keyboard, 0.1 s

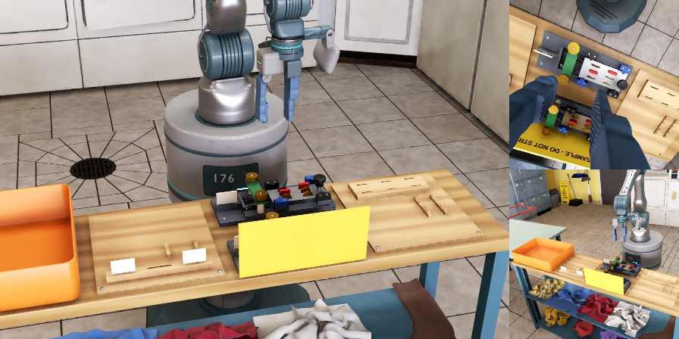R 67 696 1502, 1 100 0, 94 -1 33, 45. Base. Camera 1725, 0 48 87, 100 0 0

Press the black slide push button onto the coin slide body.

-
